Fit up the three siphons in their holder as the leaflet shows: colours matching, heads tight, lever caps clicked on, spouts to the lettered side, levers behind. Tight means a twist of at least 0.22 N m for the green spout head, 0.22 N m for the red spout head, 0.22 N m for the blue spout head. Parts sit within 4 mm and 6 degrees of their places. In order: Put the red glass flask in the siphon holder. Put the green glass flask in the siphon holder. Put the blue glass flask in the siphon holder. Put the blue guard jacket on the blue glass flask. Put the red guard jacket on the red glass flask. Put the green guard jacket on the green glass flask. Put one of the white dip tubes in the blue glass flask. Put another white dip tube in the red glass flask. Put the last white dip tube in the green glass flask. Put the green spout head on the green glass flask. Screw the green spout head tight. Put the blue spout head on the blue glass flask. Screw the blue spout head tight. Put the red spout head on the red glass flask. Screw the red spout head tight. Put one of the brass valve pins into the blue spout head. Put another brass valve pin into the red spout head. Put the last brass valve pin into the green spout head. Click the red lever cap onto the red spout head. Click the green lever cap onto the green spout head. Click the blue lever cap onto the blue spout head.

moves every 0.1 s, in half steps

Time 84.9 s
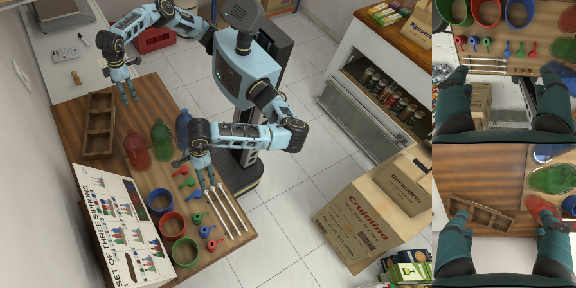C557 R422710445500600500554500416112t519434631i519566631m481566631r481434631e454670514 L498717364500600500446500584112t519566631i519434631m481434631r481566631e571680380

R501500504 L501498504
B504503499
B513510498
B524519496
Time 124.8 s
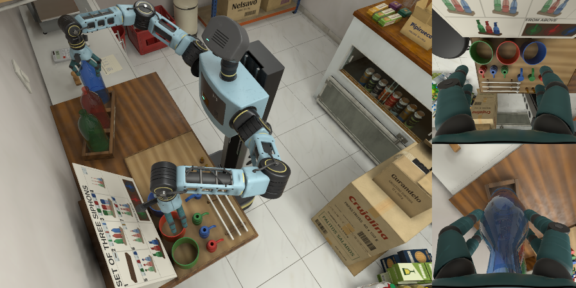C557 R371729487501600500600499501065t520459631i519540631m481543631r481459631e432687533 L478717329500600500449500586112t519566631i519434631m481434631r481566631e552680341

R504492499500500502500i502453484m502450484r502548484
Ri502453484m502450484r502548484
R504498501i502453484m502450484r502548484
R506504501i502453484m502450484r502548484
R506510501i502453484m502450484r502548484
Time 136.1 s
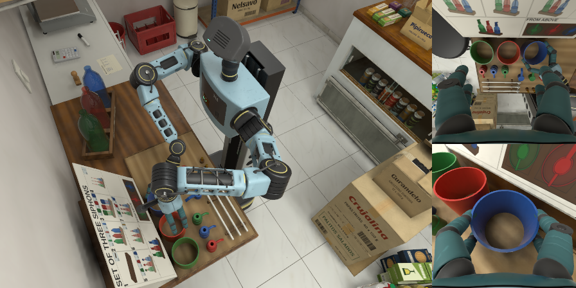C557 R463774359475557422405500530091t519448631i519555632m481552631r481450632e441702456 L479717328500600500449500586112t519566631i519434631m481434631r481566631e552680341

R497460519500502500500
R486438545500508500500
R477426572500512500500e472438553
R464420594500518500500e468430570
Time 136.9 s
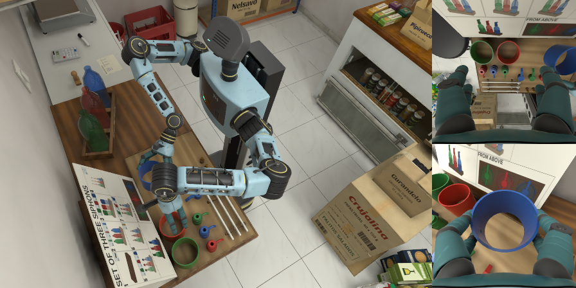C557 R453753381464557426410500544091t519448631i519555632m481552631r481450632e433685475 L479717328500600500449500586112t519566631i519434631m481434631r481566631e552680341

R441424606500534500500e491448590
R439426606500538500500e496450592
R437428607502542500500
R435430605502546502500
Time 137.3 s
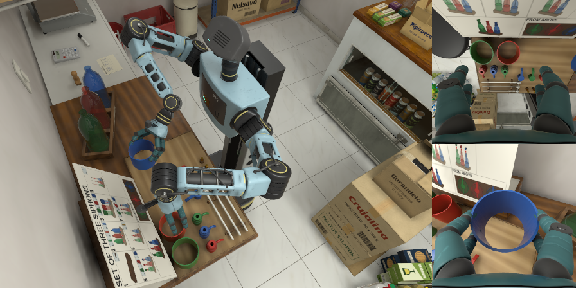C557 R443741398450557435421501561091t519448631i519555632m481552631r481450632e431677491 L479717328500600501449500586112t519566631i519434631m481434631r481566631e552680341

R435432603502548502500
R436434601500550502500
R436436601500550500500e517474572
R436440599500552500500
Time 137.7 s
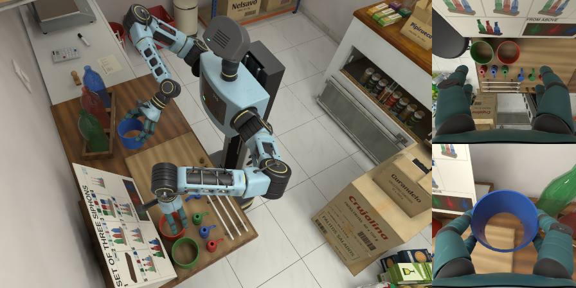C557 R432731414435557450439501580091t519448631i519555632m481552631r481450632e433672504 L479717328500600501449500586112t519566631i519434631m481434631r481566631e552680341

R436442597502552500500
R434444597502552500500
R432444597502552502500
R428446600502552502500t499533498i501446493m501446489r501550490
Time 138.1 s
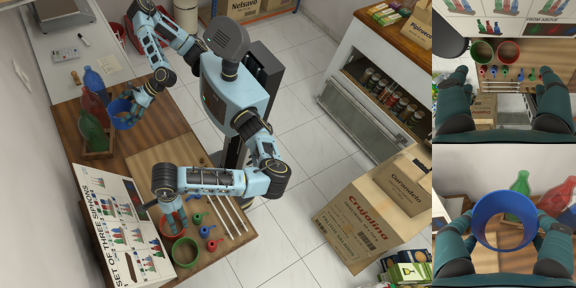C557 R421722430424558470464501593091t519448631i519555632m481552631r481450632e435670515 L479717328500600500449500586112t519566631i519434631m481434631r481566631e552680341

R424446602502550502500i501446493m501446489r501550490e515502560
R423448605500548500500i501446493m501446489r501550490
R421450607500546500500i501446493m501446489r501550490
R419454609500544500500i501446493m501446489r501550490
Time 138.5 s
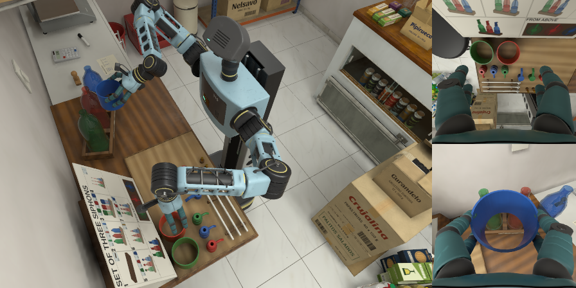C557 R408713446419558491489501599091t518448631i519555632m481552631r481450632e437672526 L479717328500600500449500586112t519566631i519434631m481434631r481566631e552680341

R415458610500540502500i501446493m501446489r501550490
R413464608502536502500i501446493m501446489r501550490e511530559
R411470608502534502500i501446493m501446489r501550490e513530557
R409476609502530500500i501446493m501446489r501550490
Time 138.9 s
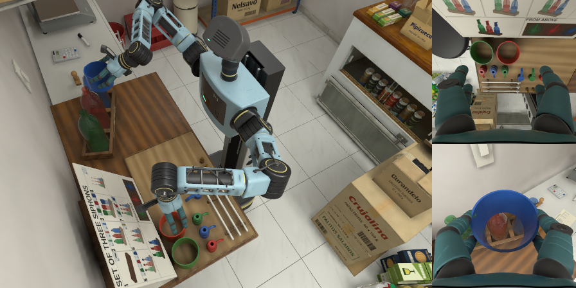C557 R394707464419558508509500600091t518448631i519555632m481552631r481450632e439677536 L479717328500600500449500586112t519566631i519434631m481434631r481566631e552680341

R411484606500526500500i501446493m501446489r501550490
R415494596500522502500i501446493m501446489r501550490
R426502584500518502500i501447493m501446489r501550490
R441506566502514502500i501447493m501446489r501550490
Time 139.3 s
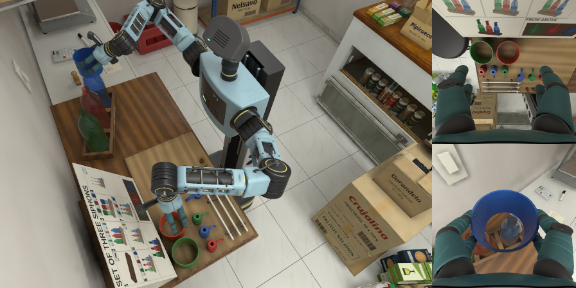C557 R380706479421558518522500598091t518448631i519555632m481552631r481450632e440684544 L479717328500600500449500586112t519566631i519434631m481434631r481566631e552680341

R457508547i502446493m501446489r501550490
R474506528500506502500i502446493m501446489r501550490e495524509
Ri502446493m501446489r502550490e496512503
Ri502447493m501446489r502550490
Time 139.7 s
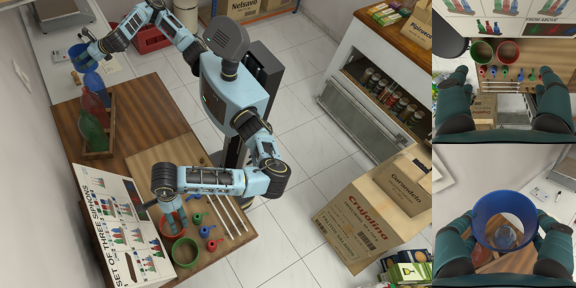C557 R374707485421558521526500597091t518448631i519555632m481552631r481450632e440688546 L478717328500600500449500586112t519566631i519434631m481434631r481566631e552680341

R501498504i502447493m502446489r502550490
Ri502446493m502446489r502550490
Ri502446493m502446489r502550490
Ri502447493m502446489r502550490
Ri502447493m502446489r502550490
R504500501i502447493m502446489r502550490
Ri502446493m502446489r502550490
Ri502446493m502446489r502550490
Ri502447493m502446489r502550490
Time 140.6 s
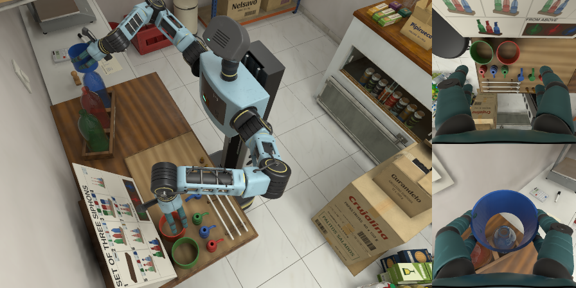C557 R374707486421557521526500597091t518448631i519555632m481552631r481450632e440688546 L479717328500600500449500586112t519566631i519434631m481434631r481566631e552680341

Ri502447493m502446489r502550490
Ri502447493m502446489r502550490
Ri502447493m502446489r502550490
R502512500i502447493m502446489r502550490
R500538498501500496500i502447493m502446489r502550490
R500568498i502447493m502446489r502550490
R500592498i502447493m502446489r502550490
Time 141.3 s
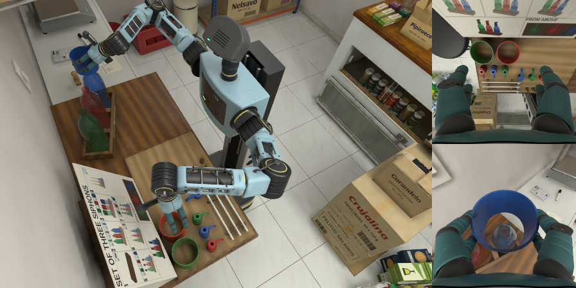C557 R374712485422558522526499596091t518448631i519555632m481552631r481450632e440689546 L479717328500600500449500586112t519566631i519434631m481434631r481566631e552680341

R500600500i502447493m502445489r502550490
R502596502i502447493m502445489r502550490e490538503
R502588502i502447493m502446489r502550490
R504582501i502447493m502446489r502550490
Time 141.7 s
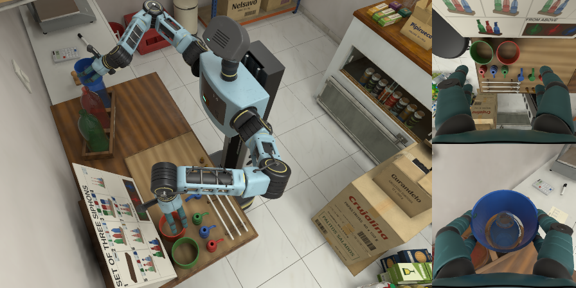C557 R374728485422559522526499596091t518448631i519555632m481552631r481450632e438695547 L478717328500600500449500586112t519566631i519434631m481434631r481566631e552680341

R504584501i502447493m502445489r502550490e490534498
R504592501i502447493m502445489r502550490
R502602502i502447493m502445489r502550490
R502608502i502447493m502446489r502550490
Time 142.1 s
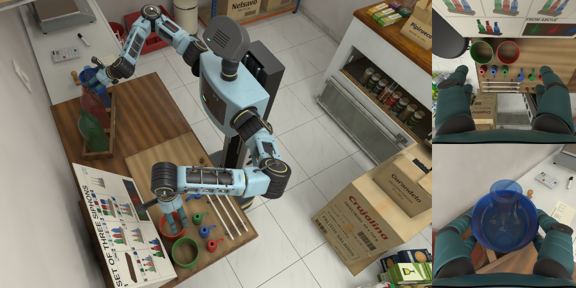C557 R374743485422559522526499596091t518448631i519555632m481552631r481450632e436700547 L479717328500600500449500586112t519566631i519434631m481434631r481566631e552680341

R502604502i502447493m502445489r502550490e486530488
R504590501i502447493m502445489r502550490
R504572501i502447493m502445489r502550490
R504552501i502447493m502445489r502550490
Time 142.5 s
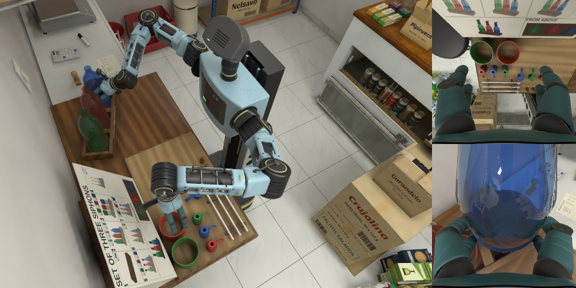C557 R374758485422559522526499596091t518448631i519555632m481552631r481450632e434704545 L478717328500600500449500586112t519566631i519434631m481434631r481566631e552680341

R504534501i502447493m502445489r502550490
R502518502i502447493m502445489r502550490
R502508502i502447493m502445489r502550490
Ri502447493m502445489r502550490
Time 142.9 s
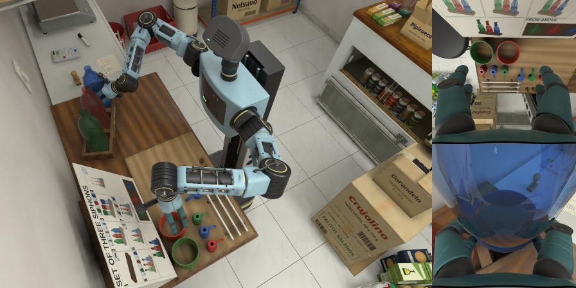C557 R374763485422559522526499596091t518448631i519555632m481552631r481450632e434706544 L479717328500600500449500586112t519566631i519434631m481434631r481566631e552680341

Ri502446493m502445489r502550490
Ri502447493m502445489r502550490
Rt499525500i502459498m502458496r502539496
Rt500509501i501486502m501485501r501513501
R500500500t500499500i500501500m500501500r500499500
Rt500497500i500503500m500503500r500497500
Rt500496500i500504500m500505500r500495500
Rt500493500i500506500m500506500r500491500
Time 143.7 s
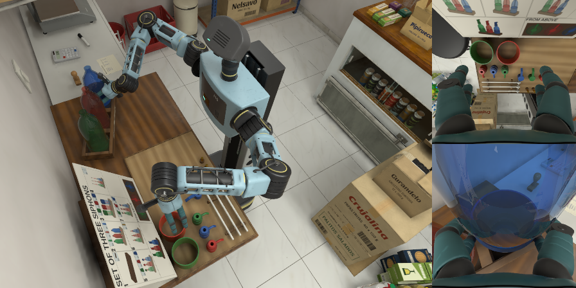C557 R374763485422559522526499597101t518443631i519560631m481557631r481445632e434706544 L479717328500600500449500586112t519566631i519434631m481434631r481566631e552680341

Ri500506500r500493500
Rt500497500i500502500m500502500
Ri500497500
Rt500501500
R500498502
R502498502
R510498499
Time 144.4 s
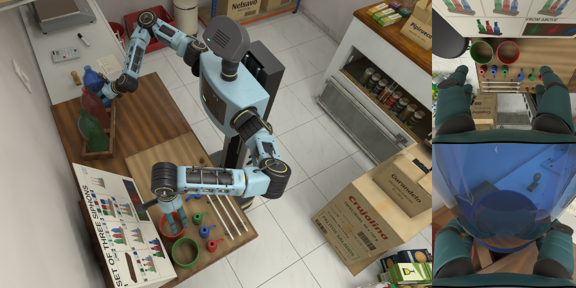C557 R374763485422559522526499597105t518440631i519561631m481561631r481439632e434706544 L479717328500600500449500586112t519566631i519434631m481434631r481566631e552680341

R535496493
R562490485
R586480479498500500500
R596464477t500498500i500501500m500501500r500498499
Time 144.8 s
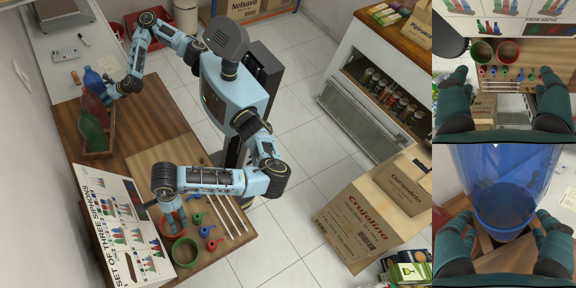C557 R382762483422559521526500597105t518440631i519561631m481561631r481441632e434706544 L478717329500600500449500586112t519566631i519434631m481434631r481566631e552680341

R579430484r500497499
R552396494i500501500r500497499
R531380501t500497500
R517382506
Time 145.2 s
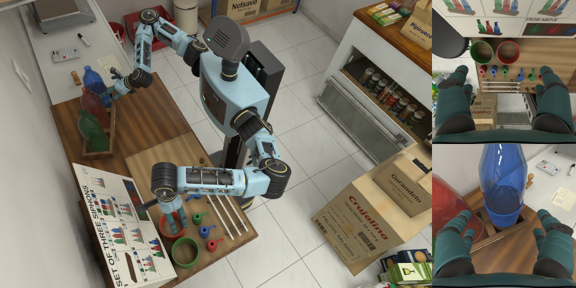C557 R392748481422559521526500597108t518438631i519562631m481562631r481438631e435703545 L479717328500600500449500586112t519566631i519434631m481434631r481566631e552680341

R511402506e511472508
R507424505t500501500
R505454503
R504476501
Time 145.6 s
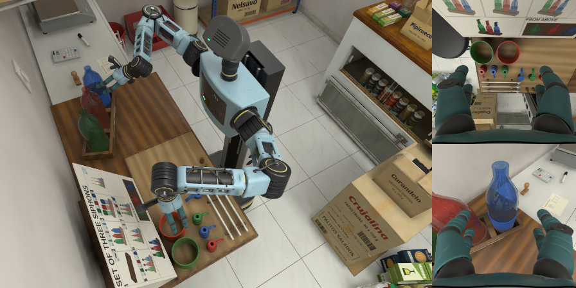C557 R393735482422559521526500597108t518438631i519562631m481562631r481438631e437700547 L479717328500600500449500586112t519566631i519434631m481434631r481566631e552680341

R502490502
hold
hold
hold
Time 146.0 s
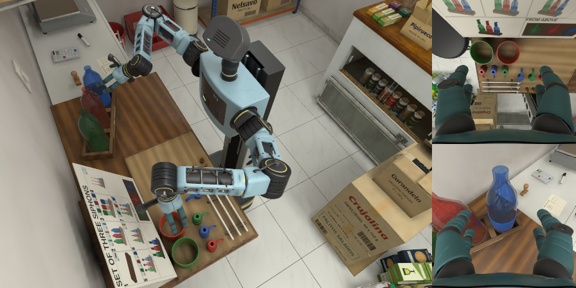C557 R393733482422559521526500597108t518438631i519562631m481562631r481438631e437699547 L479717328500600500449500586112t519566631i519434631m481434631r481566631e552680341

B498502503
B492509510
B483518521
B473527532
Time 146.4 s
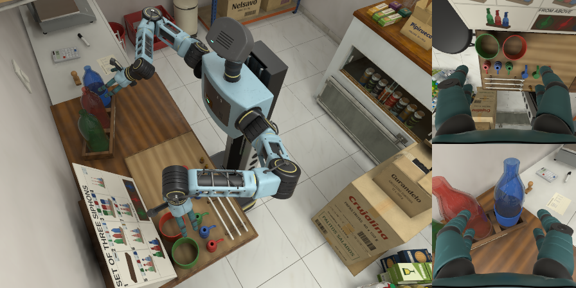C557 R398734474422559517522500598108t518438631i519562631m481562631r481438631e439699542 L490717325501600500445501584112t519566631i519434631m481434631r481566631e561680340

B466535541
B460540547
B457543550
B456544552
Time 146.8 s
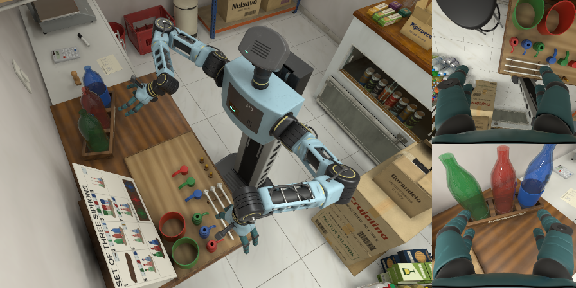C557 R420733452420559508509500600108t518438631i519562631m481562631r481438631e452699523 L530717315500600500435500576112t519566631i519434631m481434631r481566631e601680340

B457542551
B460539547
B466534541
B474527532
